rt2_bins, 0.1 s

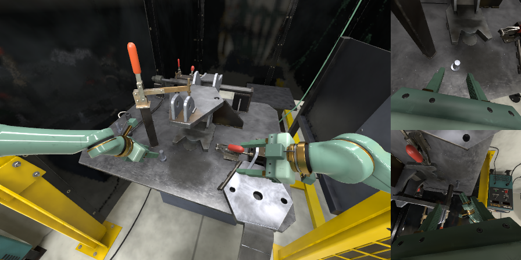R 470 -28 224, 22 79 -57, -93 0 -36, 70. L 496 317 102, 59 -22 -77, -36 -93 -1, 52. Base. Head 17 41. Camera 174 25 564, 72 22 -66, 30 -95 0

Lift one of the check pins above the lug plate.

0 128 128 128 128 128 128 93 130 127 125 128 128 128 135 128 128 128 128 128
